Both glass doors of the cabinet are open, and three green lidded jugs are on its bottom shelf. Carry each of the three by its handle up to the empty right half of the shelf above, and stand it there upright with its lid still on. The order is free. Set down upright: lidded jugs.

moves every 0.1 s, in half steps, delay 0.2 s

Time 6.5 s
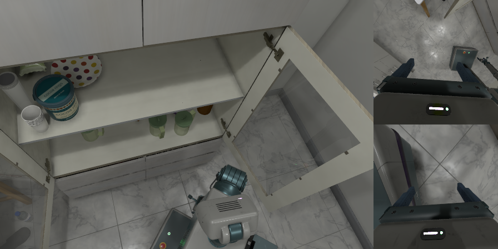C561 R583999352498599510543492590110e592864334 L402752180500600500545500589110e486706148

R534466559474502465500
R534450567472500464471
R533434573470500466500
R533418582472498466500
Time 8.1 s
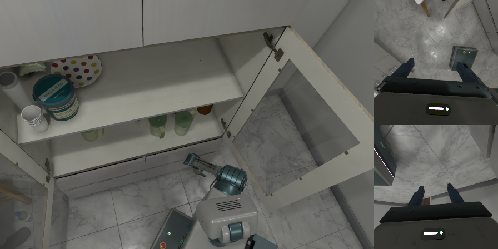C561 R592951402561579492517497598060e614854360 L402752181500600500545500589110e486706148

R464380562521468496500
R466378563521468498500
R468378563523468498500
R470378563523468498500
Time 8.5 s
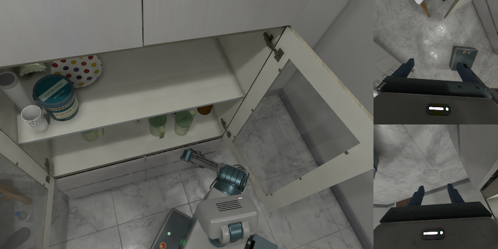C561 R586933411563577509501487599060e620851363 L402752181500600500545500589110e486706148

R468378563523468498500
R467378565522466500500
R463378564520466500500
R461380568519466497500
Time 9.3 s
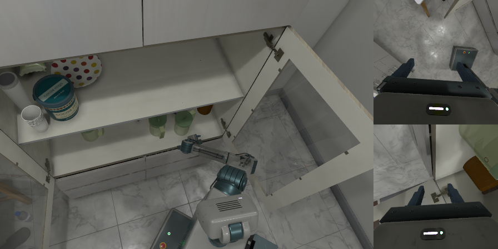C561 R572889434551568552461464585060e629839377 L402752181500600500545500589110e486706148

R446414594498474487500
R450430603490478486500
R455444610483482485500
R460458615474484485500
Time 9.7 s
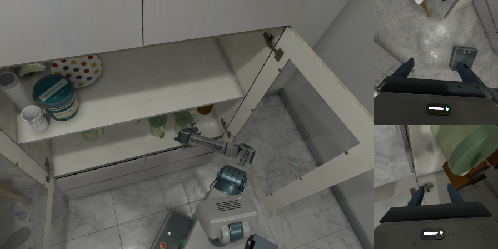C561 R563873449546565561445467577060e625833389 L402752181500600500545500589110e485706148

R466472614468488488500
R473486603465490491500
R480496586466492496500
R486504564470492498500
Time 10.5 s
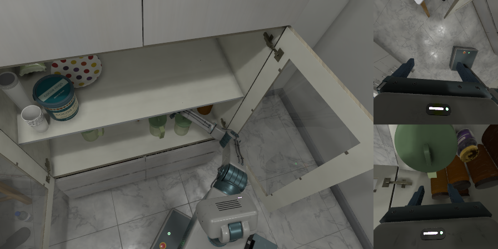C561 R553867479546577543434498575060e603828406 L402752181500600500545500589110e486707147

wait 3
R502498500
R504498501
hold
hold
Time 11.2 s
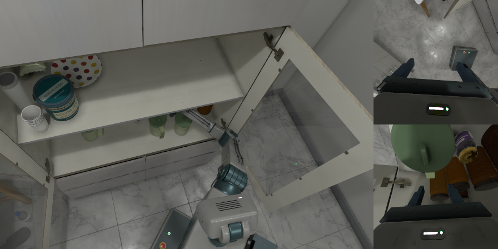C561 R552867481546579541433500574060e602827407 L402752181500600500545500589110e486707147

hold
R511516494
R522536490
R535560498
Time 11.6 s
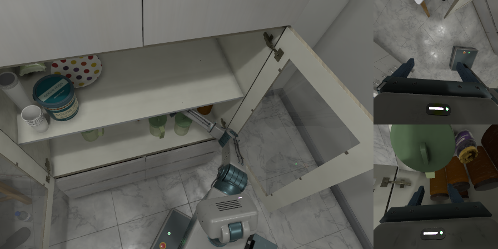C561 R553867481546579541433500574060e602827407 L402752181500600500545500589110e486706148

R542570512
R543570522
R538562525
R530548522
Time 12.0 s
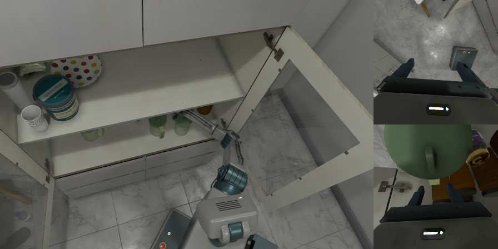C561 R558878482546579541433500574060e605828405 L402752181500600500545500589110e486707147

R523534517
R514518511
hold
hold
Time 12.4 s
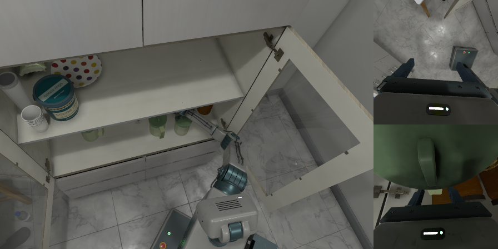C561 R563886486546579541433500574060e605830404 L402752181500600500545500589110e486706148

R500498498500500500460
R500496498500500500460
R500496498500500500460
hold
R502498500
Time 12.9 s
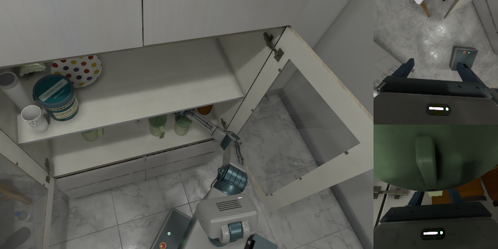C561 R564887486546579541433500574060e605830404 L402752181500600500545500589110e486706148

R502498500500500500460
R502498500500500500472
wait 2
R500486500
R500472500
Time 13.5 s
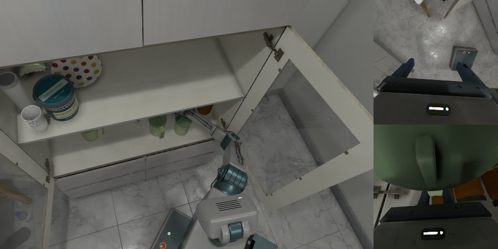C561 R564887486546579541433500574028e605830404 L402752181500600500545500589110e486706148

R500448500
R502436498
R502448498
R502470498
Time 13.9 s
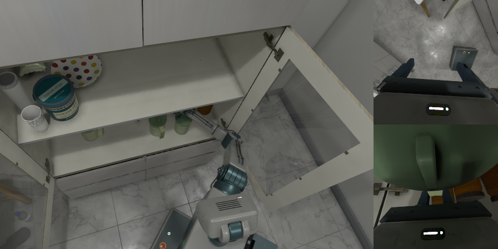C561 R563882486546579541433500574028e606828405 L402752181500600500545500589110e486706148

R500490498
hold
hold
R488490477500492502500
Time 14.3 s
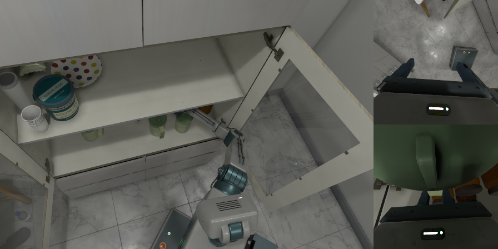C561 R564877486546579541433500574028e608825407 L402752181500600500545500589110e486706147

R474484454500482502500
R461476424500472502500
R453472402500464500500
R450468387500460500500
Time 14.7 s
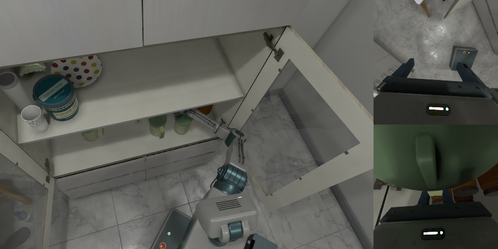C561 R561875482543579544429500570028e610825406 L402752181500600500545500589110e486706148

R450468377500458500500
R452464375498456502500
R453462373498454502500
R452456379498452500500
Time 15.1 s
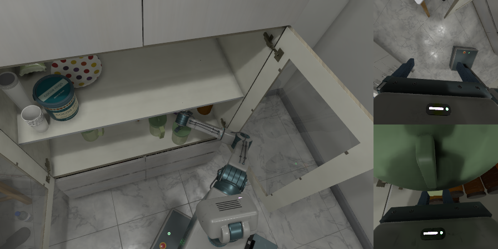C561 R552870463532578554414500551028e619824403 L402752181500600500545500589110e486706148

R448452386500452500500
R444448398500452500500
R439442411500452502500
R435438423500452502500
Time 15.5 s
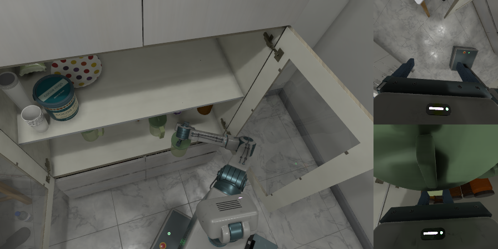C561 R544863442515579560403500525028e624826398 L402752181500600500545500589110e486706148

R433434434500452500500
R431432444500452500500
R432428453500452500500
R430424460500452502500
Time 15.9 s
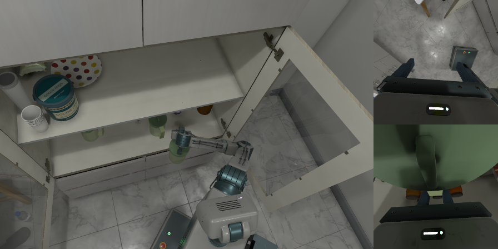C561 R532853429498578562400500496028e622831394 L402752181500600500545500589110e486706148

R429422464498452502500
R430420471498452500500
R431418475500452500500
R435414478500452500500
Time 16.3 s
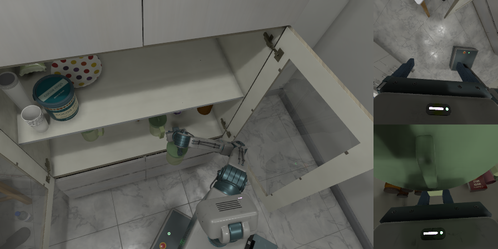C561 R520840422480579558405500468028e614835395 L402752181500600500545500589110e486706148

R439406480500452502500
R448394482500452502500
R458382486500452500500
R474370487500456500500
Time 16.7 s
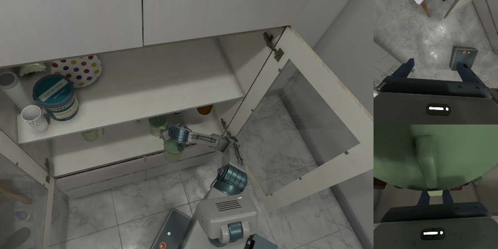C561 R510827418466579552416500445028e604833401 L402753181500600500545500589110e486706148

R490362490498460500500
R505358495498468500500
R519358497500472500500
R528360503500478502500
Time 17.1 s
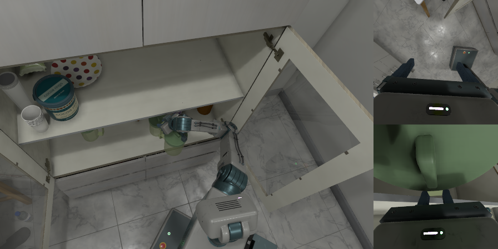C561 R504803416453579540436500423028e598817415 L402753181500600500545500589110e486707147

R535362509500482502500
R539364518500486500500
R542366528500488500500
R542374545500492500500
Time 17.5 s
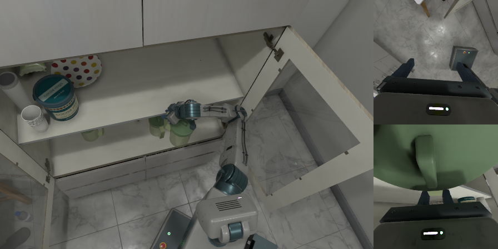C561 R508780416448579533446500416028e603792426 L402752181500600500545500589110e486707147

R541384563
R539404587500500502500
R533424608500504502500
R527450625502510502500
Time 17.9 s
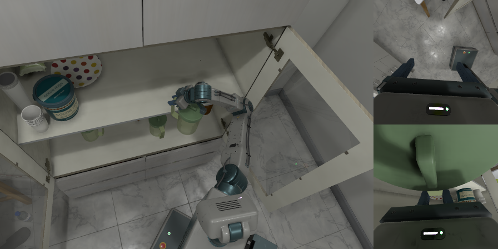C561 R514761423447579530450500413028e607777429 L402753181500600500545500589110e486706148

R522470634502516500500
R518488640502520500500
R516500641500524500500
R520508644500528500500
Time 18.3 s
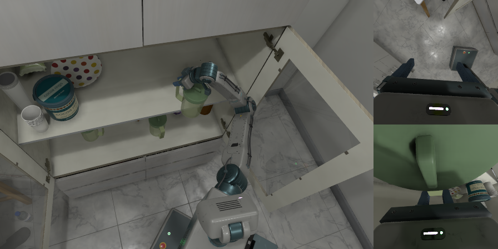C561 R519750446447578533446499416028e609773429 L402752181500600500545500589110e486706148

R526512641502534500500
R535512641502538500500
R542512636502544498500
R549510629500546498500
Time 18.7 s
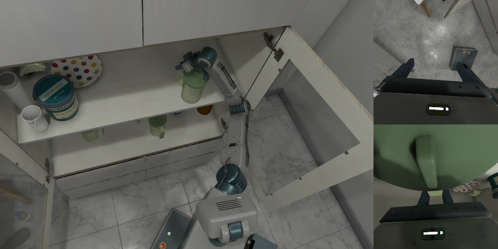C561 R522751471453578541433499426028e603777430 L402752181500600500545500589110e486706148

R553506618500550498500
R558502604500550498500
R562498593500552500500
R566496582500550500500
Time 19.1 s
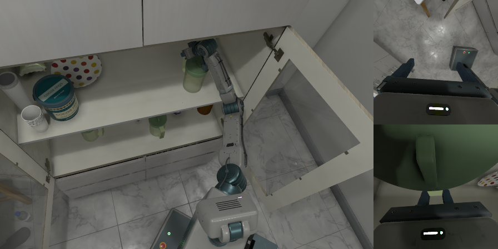C561 R530753493466578552416499446028e595779431 L402752181500600500545500589110e486707147

R571496575500550498500
R573496569500550498500
R571498564500552498500
R570502560500550498500
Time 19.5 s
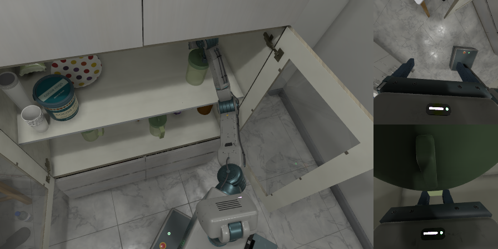C561 R539753506479579558405499468028e589779432 L402752181500600500545500589110e486707147

R569506554500548498500
R565512545500544498500
R558520537500540500500
R544532525500530500500
